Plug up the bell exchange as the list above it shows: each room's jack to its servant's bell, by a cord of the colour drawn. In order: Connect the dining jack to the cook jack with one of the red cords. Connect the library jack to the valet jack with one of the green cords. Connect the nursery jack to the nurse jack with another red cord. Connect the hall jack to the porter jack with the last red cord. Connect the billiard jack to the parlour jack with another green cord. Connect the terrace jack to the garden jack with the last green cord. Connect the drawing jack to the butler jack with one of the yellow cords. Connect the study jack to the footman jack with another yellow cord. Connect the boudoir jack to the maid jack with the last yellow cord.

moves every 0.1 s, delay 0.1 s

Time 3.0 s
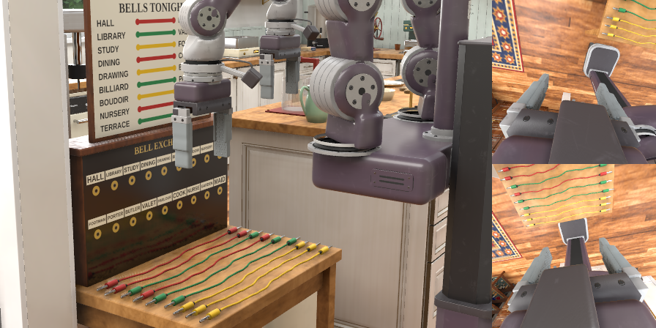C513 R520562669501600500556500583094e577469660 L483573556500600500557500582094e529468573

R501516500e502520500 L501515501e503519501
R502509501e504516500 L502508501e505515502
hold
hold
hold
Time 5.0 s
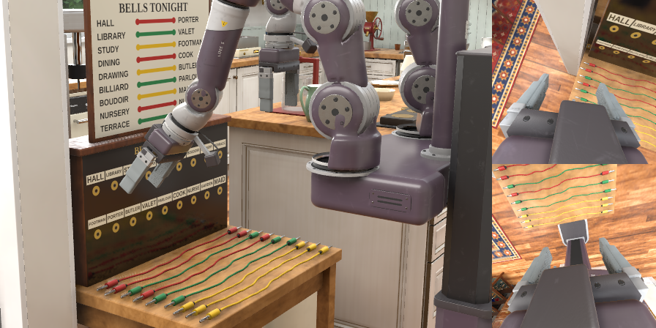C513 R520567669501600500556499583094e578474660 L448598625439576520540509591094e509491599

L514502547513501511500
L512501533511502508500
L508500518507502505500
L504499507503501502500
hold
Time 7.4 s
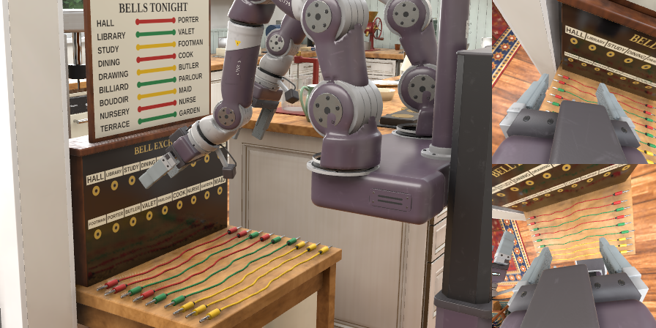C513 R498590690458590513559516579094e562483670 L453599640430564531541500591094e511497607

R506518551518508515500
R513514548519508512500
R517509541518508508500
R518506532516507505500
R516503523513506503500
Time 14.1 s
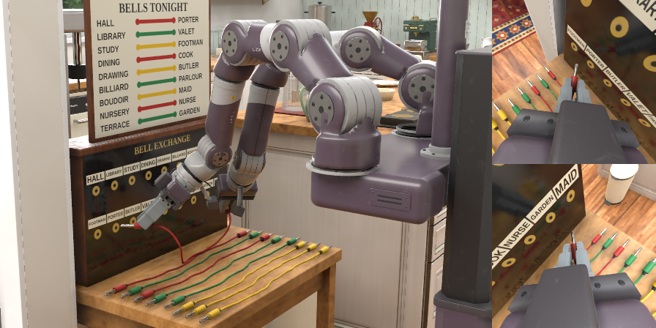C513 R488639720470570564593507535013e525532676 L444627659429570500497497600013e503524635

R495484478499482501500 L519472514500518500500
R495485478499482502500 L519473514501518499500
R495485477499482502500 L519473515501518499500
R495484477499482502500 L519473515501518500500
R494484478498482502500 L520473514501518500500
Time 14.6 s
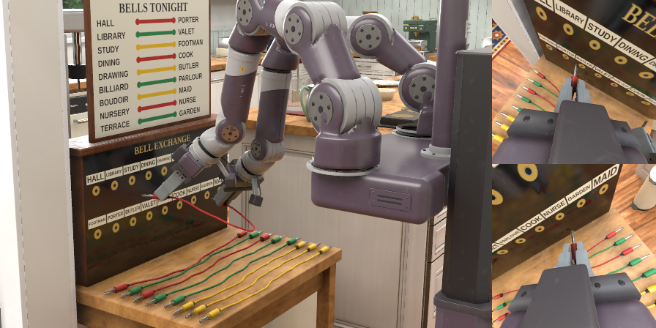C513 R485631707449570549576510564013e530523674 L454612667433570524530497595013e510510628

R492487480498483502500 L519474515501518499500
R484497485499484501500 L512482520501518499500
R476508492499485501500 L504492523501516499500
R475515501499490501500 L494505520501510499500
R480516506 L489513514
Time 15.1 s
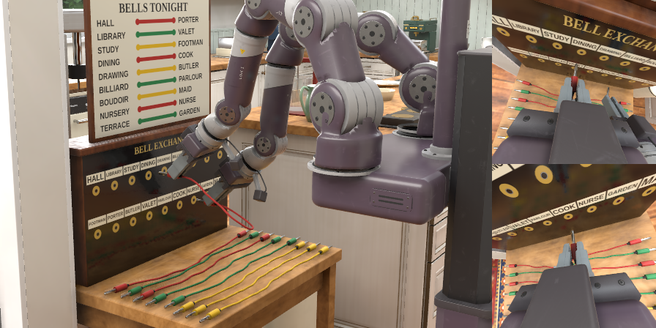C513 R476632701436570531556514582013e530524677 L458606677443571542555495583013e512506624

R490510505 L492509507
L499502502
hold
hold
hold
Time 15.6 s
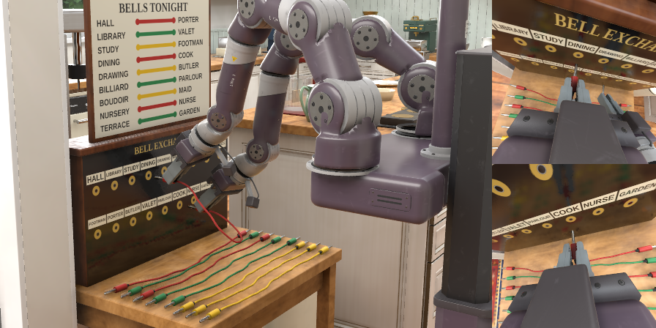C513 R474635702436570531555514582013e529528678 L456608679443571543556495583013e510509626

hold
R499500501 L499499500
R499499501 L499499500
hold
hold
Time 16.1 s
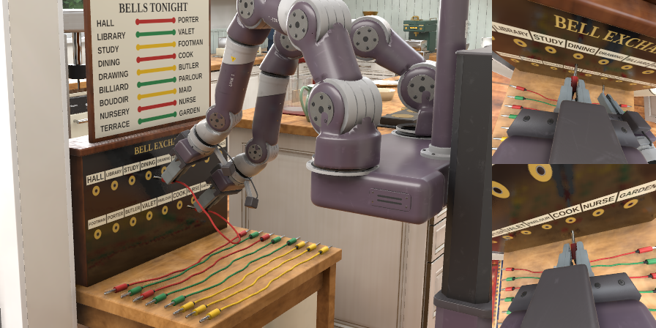C513 R473635703436570531555514582013e529528678 L455608679443571543556495583013e510509626

hold
hold
hold
hold
R495498503 L497498503500501501500
R490498507500499501500 L492497506500502501500
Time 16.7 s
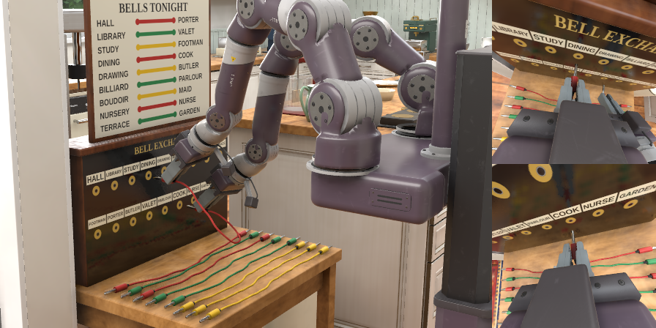C513 R473635703436570531555514582013e529528678 L455608679443571543556495583013e510509626

R488499508 L489498508
R488499508 L488499508
R488498508 L488499509
R487498509 L487499509
R487498509 L486497510
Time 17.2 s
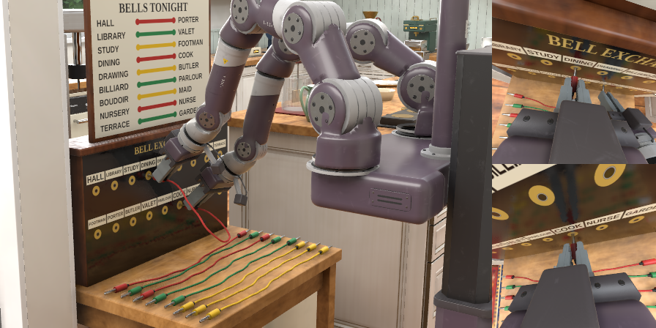C513 R465635708436571530554514583013e528530681 L450609683445572543557495582013e506512627

R485498510 L482497513502500502500
R484499510 L483501512
R484498510 L484499511
hold
L491499507
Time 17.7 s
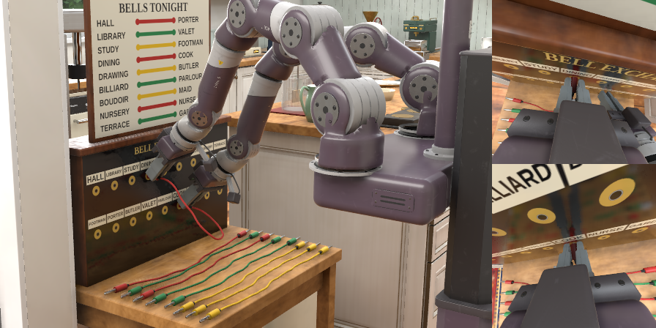C513 R462635710436571530555514583013e528533682 L446608686445572543558495582013e504514628

hold
hold
hold
hold
hold
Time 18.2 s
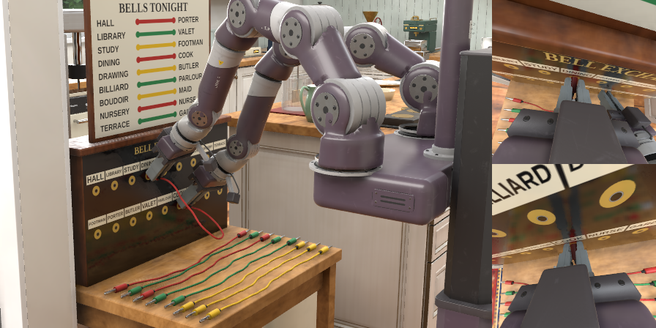C513 R462635710436571530555514583013e527533682 L446608686445572543557495582013e504514629

hold
hold
hold
R497498502 L496499503
R500498499501500502514 L501499500502500502514
R501498499 L502499499501500502500
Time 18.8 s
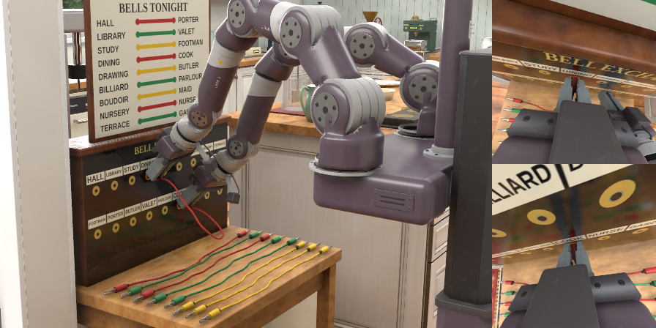C513 R462635710436571530554514583013e528532682 L446608686445571543557495582013e504513628

hold
hold
R503497500 L504496499
R511489496 L510490493
R520480491 L516482485500499500500
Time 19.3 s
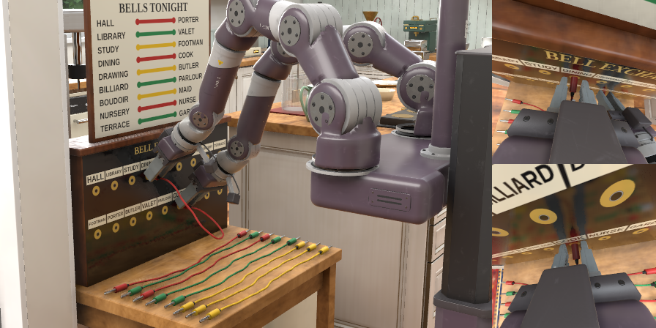C513 R462634710435570530554514583027e529529681 L446607686444570544557495582027e506511627

R528471486 L521477473500494500500
R533465483 L523480463499489501500
R535462483 L518490460499485501500
R536463484 L511501461498483500500
R537468488500504499500 L507506462498482500500
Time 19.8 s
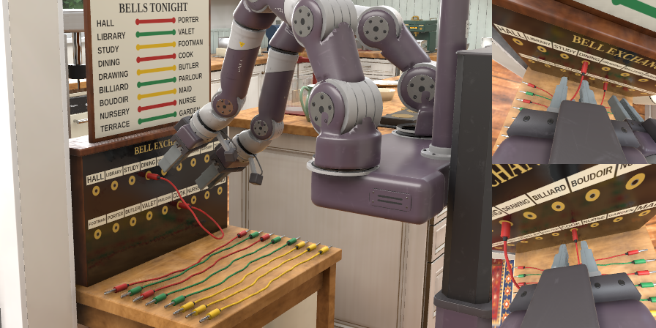C513 R479616702435569531554515583027e539509676 L456599669437570533542495590027e514500621

R538472493501509499500 L507507462498481501500
R536482500502514498500 L508507461498481501500
R532493507502517498500e501489490 L508507461498481500500e502501501
R528499510502518497500 L508507462498481500500
R526501511502519497500 L508507463499481500500
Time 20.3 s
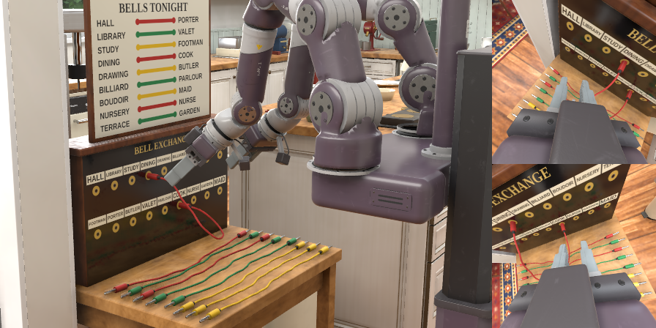C513 R496607701443570543569512571027e545499671 L460603651430570511513497599027e516500622

R526502511502519497500 L508509462499481500500
R526501511502519497500 L508509463498481500500
R526501511501519497500 L507515466498481500500
R526502511501519498500 L506522470499481500500
R526503511501519497500 L505532475499481500500
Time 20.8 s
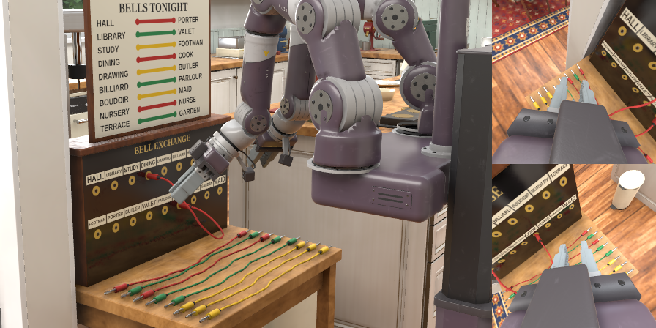C513 R510607708467571562591506541027e544499668 L463610631431571483475499597027e514505625

R525504511501519497500 L503540481499481500500
R524509510501519497500 L501546486499483500500
R523516509501519497500 L501549490500484500500
R519525507501519498500 L500550493501484501500
R515533506500518499500 L497548496501485501500
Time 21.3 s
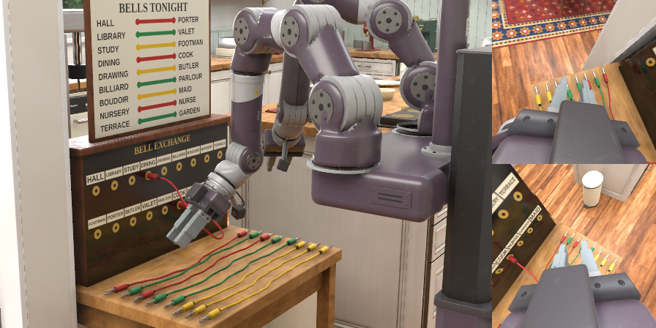C513 R523613714494571570600501507027e537506670 L464635622441570460444500583027e505530636

R512542505500517499500 L485539505500489500500
R509549504500517499500 L472527516500492499500
R507551503500516500500 L463514524501496499500
R504549503500515501500 L460503527
R495544510499513501500 L466498524
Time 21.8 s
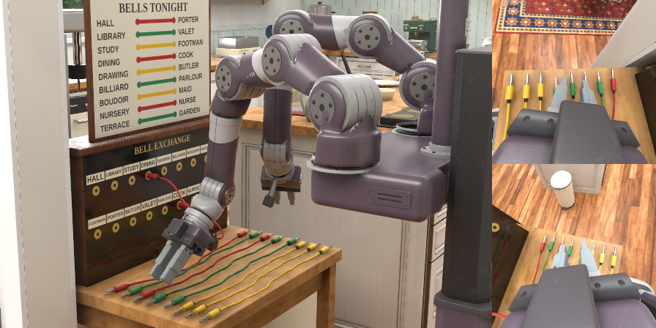C513 R527639717518570569597500475027e525532674 L450651629449570450431501572027e496548637

R482535518499510501500 L476497517
R470521525500505501500 L487497510
R463508528500501501500 L496498504
R467501524
R475499518
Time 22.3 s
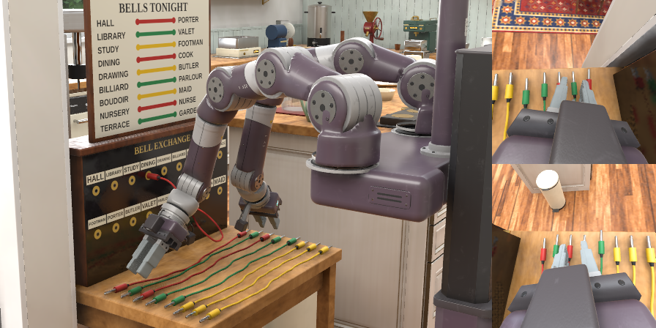C513 R514653728527571565592500462027e523548682 L441651636449571451431500573027e494551637

R486498510500499500500
R495498503
hold
hold
hold
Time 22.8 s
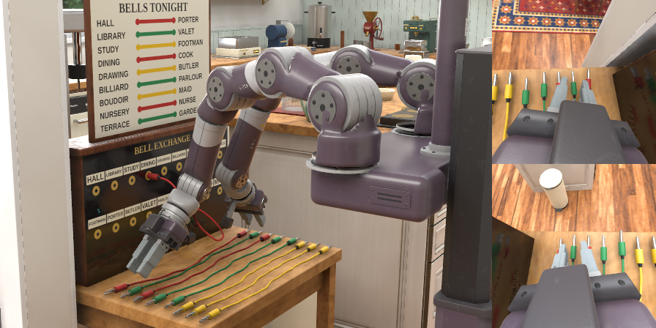C513 R509653732527571565593500462027e523550683 L441650636448571451431500573027e494551637

hold
R501499499 L501498499
R502498499
hold
R501499499
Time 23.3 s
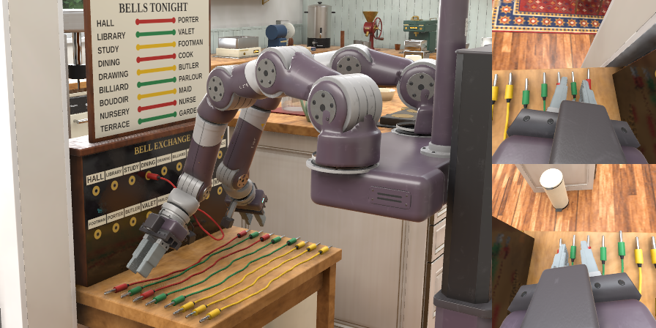C513 R509652732527571565593500462027e523549683 L441650636448571451431500573027e494551637

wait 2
R498509501 L499510501500499500500
R495519503 L497521503
R496521503 L497522503
R499518501 L499519501
R501510500 L500510500501500501500
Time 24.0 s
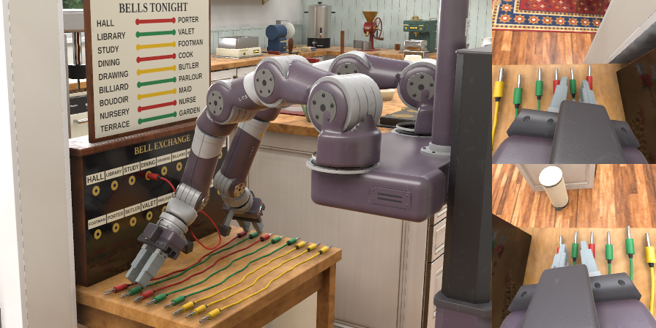C513 R507659733527571565593499462027e523557683 L440657637449570450430501572027e494559637

hold
L501499500
R500499499500500501473 L501499500500500500473
hold
hold
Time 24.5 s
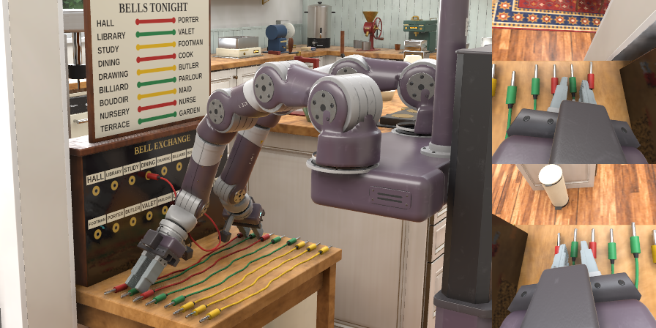C513 R507662733527571565593500462023e523560683 L440660637449570451430500572015e494562637

R501500500
hold
hold
R507487496 L506487496
R514476491 L514476490
R527477481 L527477482
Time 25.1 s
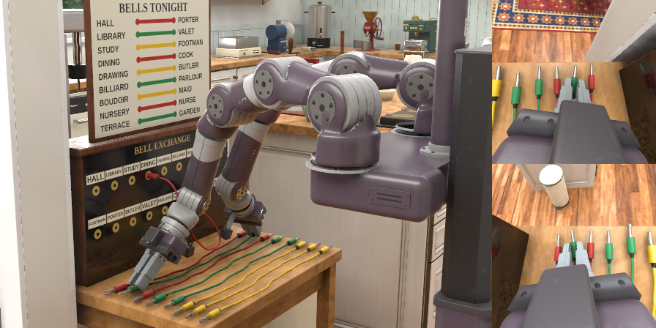C513 R509657731525571565593501463013e523553683 L442655635449571451431499572012e495555637

R540484473 L539485473
R545489469 L545490469
R545492469 L545493469
R545491469500500499500 L545493469499500500500
R541486470500498499500 L543490471500502500500
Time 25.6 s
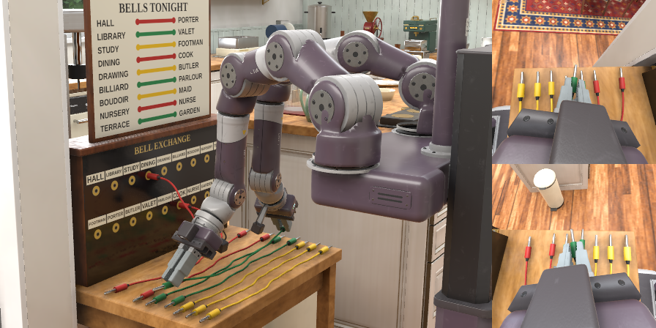C513 R532651716525571566593501463013e524541675 L465651620448571451431499572012e503543638

R528471477500493499500 L534476479500506500500
R512456486500488499500 L522460490499510500500
R499449495501486499500 L508451501499513500500
R490447500501484500500 L497448509499515500500
R484448501501483500500 L491448513499517500500
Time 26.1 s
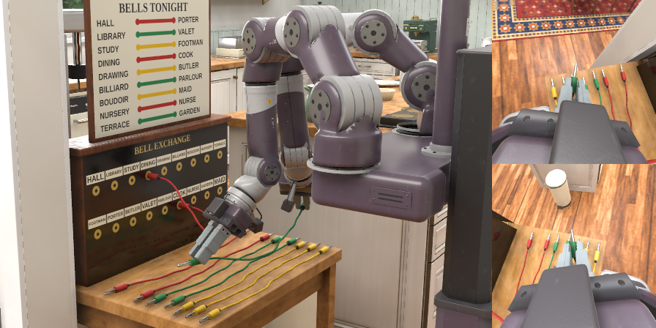C513 R536628709509571570599501486013e532518668 L475630617440571464448499585012e513521634

R482451499501483500500 L490450515500517500500
R479459492501482500500 L488456516500518500500
R476469485501482501500 L487465517500518501500
R470481480500482502500 L485474518500518501500
R467491476500481502500 L483482519501519500500
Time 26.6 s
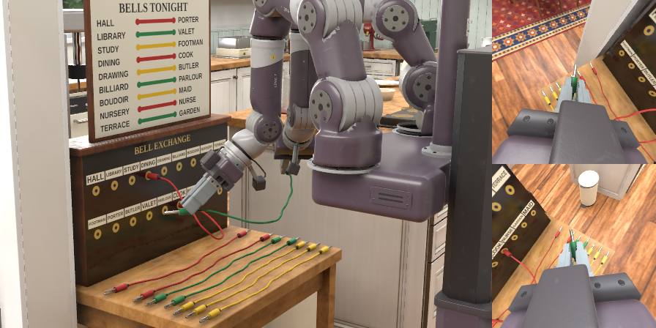C513 R525610705487571570599502516013e541501663 L469610625431571484476499597012e517503624

R466496472499481503500 L483488520502519500500
R466498470499481503500 L483491520502519500500
R466499469499481503500 L483492520502519500500
R466499469498481503500 L484492520502519500500
R467499470498481503500 L485492520501519500500
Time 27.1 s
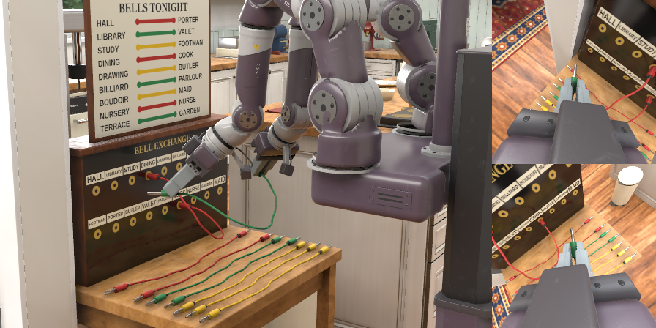C513 R504608688459570558585507552013e542500654 L458604636430571513515497599012e513498613

R467500470498481503500 L484492521502519500500
R465501469498481503500 L483492521502519499500
R463502471497481502500 L483494521502519499500
R460509477497482502500 L479501523502518500500
R457518486498485502500 L475510525501516500500
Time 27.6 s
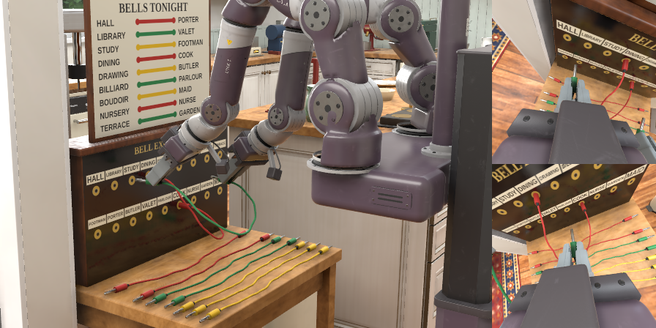C513 R484611673440570538563512577013e539504652 L448602648439570537548496588012e507499608

R458528499499491502500 L477516522501510499500
R462534510499496501500 L483517516
R465535514 L491510508
R468534514
R474528510
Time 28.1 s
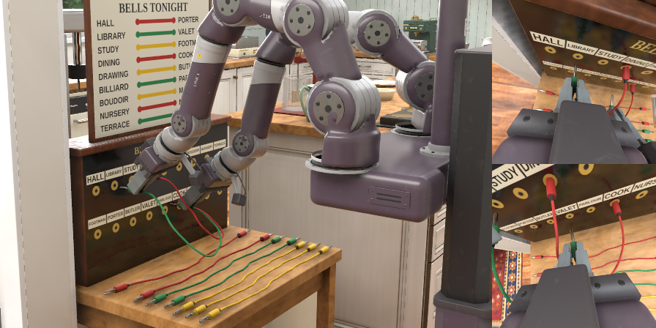C513 R464627676436570532556513582013e528520656 L439608655443571542556495583012e499507611

R480520507
R490510504
L501499501
hold
hold
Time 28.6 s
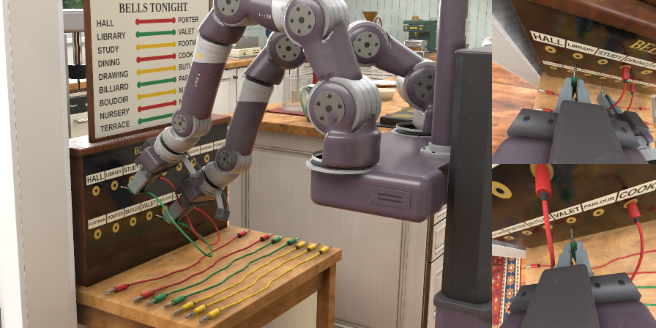C513 R457635678436570532556514582013e524531659 L439608655443571542555495583012e499507611

hold
R501500500
hold
R498499503500499500500 L498499502500501501500
R493499507499498499500 L493498505500502501500
R489499509499498499500 L489498508
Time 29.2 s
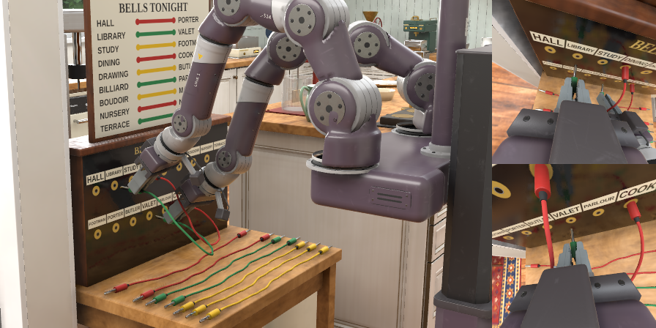C513 R456635679436570532555514582013e523532659 L439608655443570543556495583012e499507611

R488498509 L488499509
R488499509 L488499509
R487499509 L488498509
R487498509 L488498509
R485497511 L485498511
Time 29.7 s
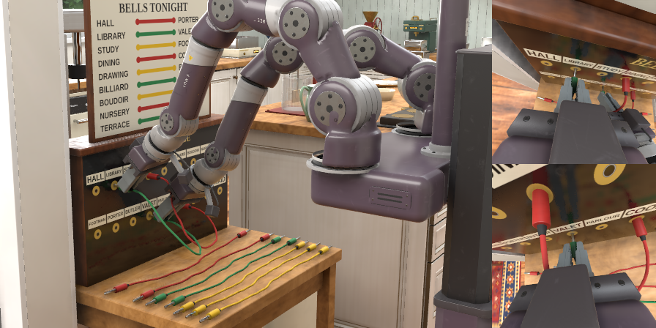C513 R450636683436571530554514583013e522535663 L433608659444571543557495582012e496510613

R485498510 L486499511
R483498512 L484499512
R484499511 L485500512
hold
hold
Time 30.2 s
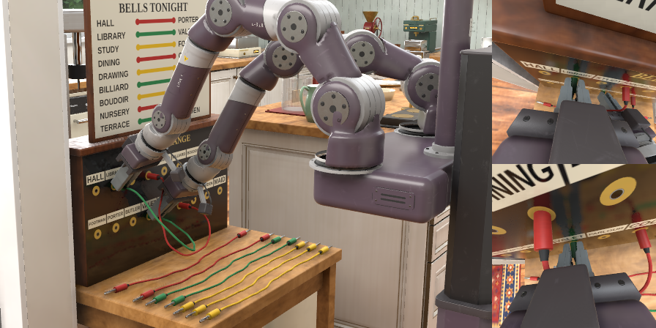C513 R446635686436571529554514583013e521537665 L429608662445572542557495582012e494513614

hold
hold
hold
hold
hold
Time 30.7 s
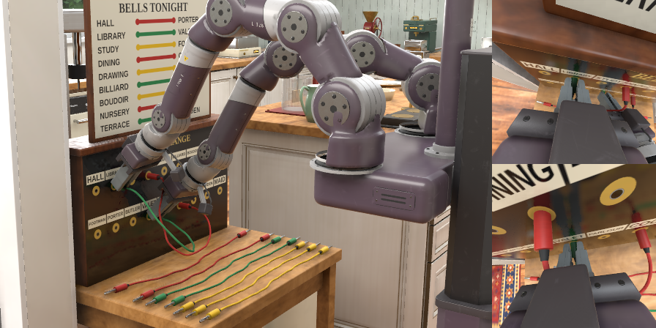C513 R446635686436571529554514583013e521537665 L429608662445572542557495582012e494513614

hold
R496499503 L496499504
R500499500500500501514 L501499501502501502515
R501499500 L502499500
hold
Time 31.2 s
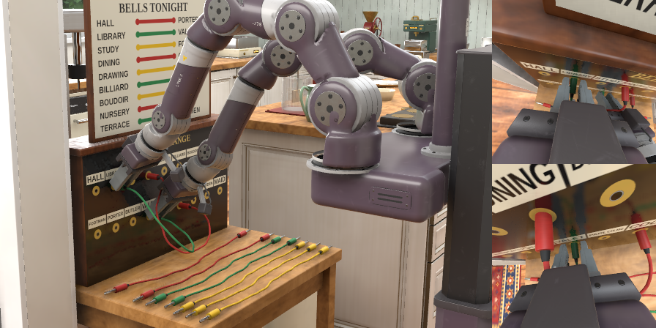C513 R446635686436571530554514583027e521536665 L428608662444571544557495582027e494512614

hold
R504497499 L504496498
R511490496 L509489494500499501500
R519480492 L517482488500498501500
R527471487 L526479479499494500500
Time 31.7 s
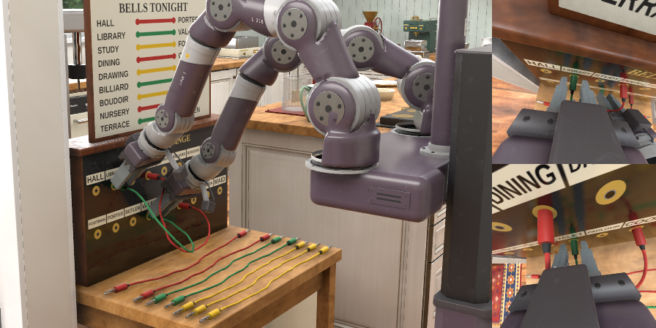C513 R450631684436571529554514583027e523530663 L432604659443570543556495583027e498507611

R533465485500501500500 L531480474499489500500
R536462484 L528490475499486500500
R536463486 L522500478499483500500
R537466492500503499500 L519506479498481500500
R540471498501507499500 L519508479498481500500
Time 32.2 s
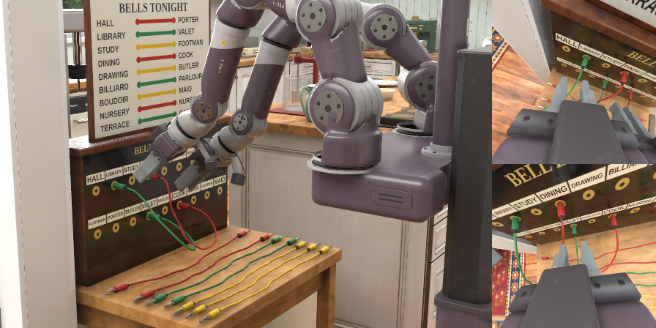C513 R469612677436571531555514582027e535508658 L446600647433570526532496595027e508499611

R541481510502512499500 L520508479498482501500
R542492521502516498500 L520507479498482501500
R539498527502519497500 L520507479498482500500
R537501528502519497500 L520507479498481500500
R536502528502519498500 L519508480498481500500
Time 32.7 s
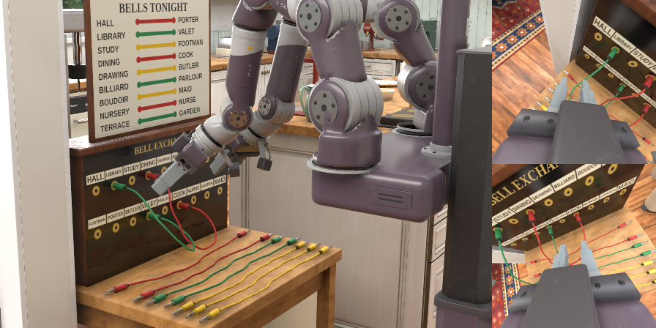C513 R489607687450571549576510564027e542500658 L456605636429570501499498600027e512500617

R537501529502519498500 L518510480498482500500
R537501529502519497500 L517515481499482500500
R536501528502519497500 L515521482499482500500
R537502528502519497500 L511529484499482500500
R536502528502519497500e495501512 L508537487499482500500e495518512
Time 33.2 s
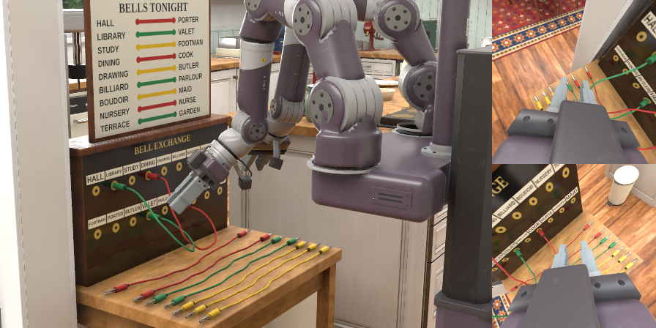C513 R507608701470571563592506538027e542499661 L463613627432570478469499595027e513505624

R534505525502518497500e496501507 L504544490499483500500e486542522
R532511523501519497500e491510513 L502549491500484500500e489526516
R527520520501519498500 L501550492500485500500e484550517
R523529515501519498500 L498549494500485501500
R516539509501518499500 L487542502500488500500
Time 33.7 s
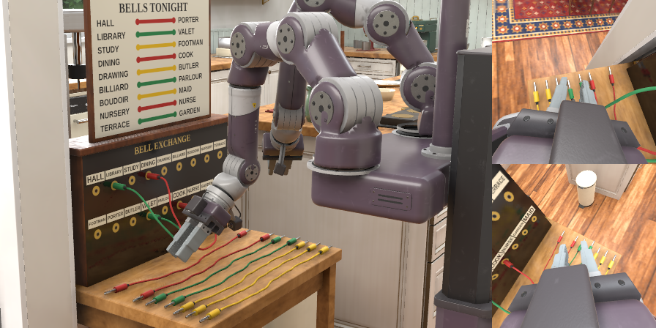C513 R523615713496571570600501504027e538504669 L464639622443570457440501580027e506529635

R511547504500517500500 L475532511501491500500
R508551501500516500500 L465518519501495500500
R505550501500515500500 L459505525
R498547505500514500500 L458499527501500500500
R489542511500513500500 L458498527
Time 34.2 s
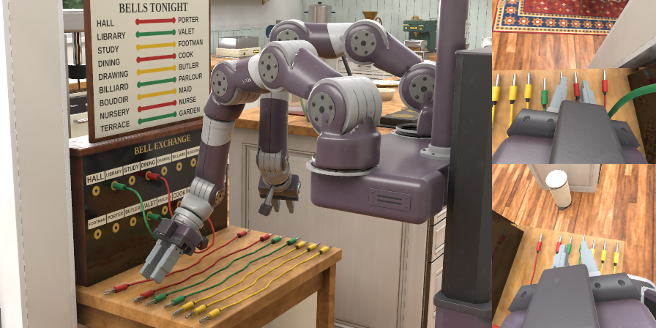C513 R527641716520570568596500473027e526529673 L446651631449570450430501572027e496548637

R476528519499508501500 L466498522
R464514526499503501500 L474497516
R458504528 L486497509
R459500527
R467499523
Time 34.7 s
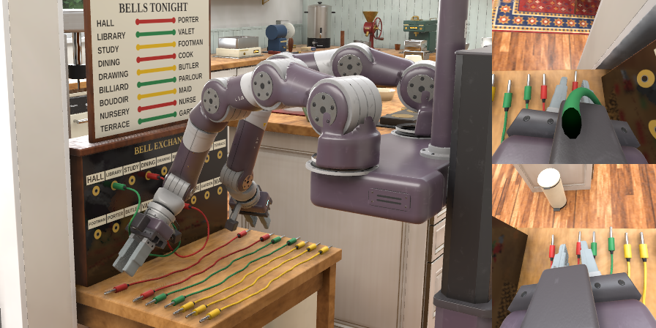C513 R510653729528571565592499462027e522548680 L433651640449570450430500572027e492557637

R476499517
R486498509
hold
hold
hold
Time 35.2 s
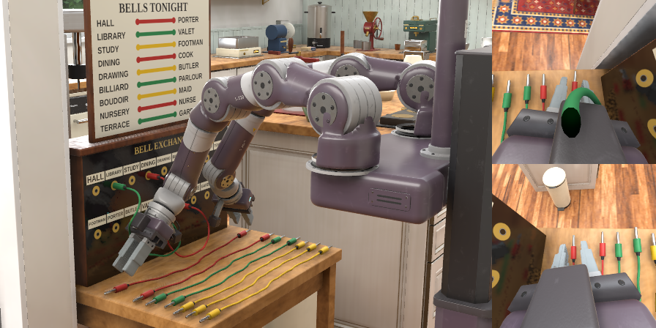C513 R501653735527571565593499463027e522554683 L433651640449570451431500572027e492556637

R498509501 L498509501
R495519502501501501500 L495519502500500499500
R496521502 L496521502
R498517500 L498517500
R500509499 L501510499
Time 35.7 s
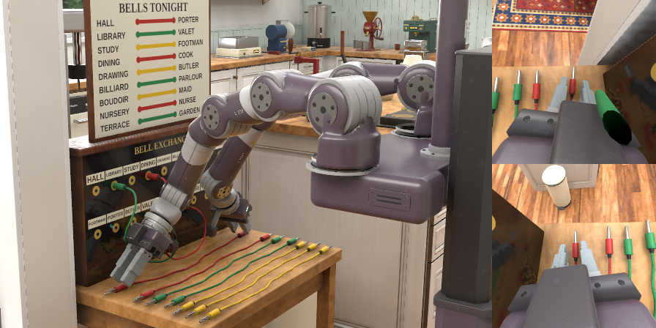C513 R499660736527571565592500462027e523563683 L431658641450571451431501572027e492565636

R501502499
hold
R501499500500499500473 L500499499500500500473
hold
R500499500500500500500
